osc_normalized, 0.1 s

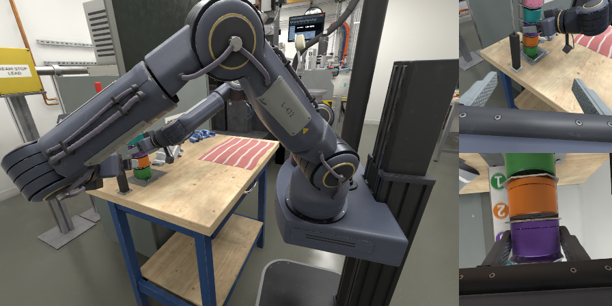R 735 36 954, 90 -13 -41, 14 99 -1, 66. L 558 331 1033, 43 -81 -39, -88 -47 0, 110. Base. Camera 121 686 1247, 30 -88 -37, -95 -31 -3

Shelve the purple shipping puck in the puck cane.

[0.000, 0.000, 0.000, 0.000, 0.000, 0.000, -0.49, 0.000, 0.000, 0.000, 0.000, 0.000, 0.000, -1.00, 0.000, 0.000, 0.000]
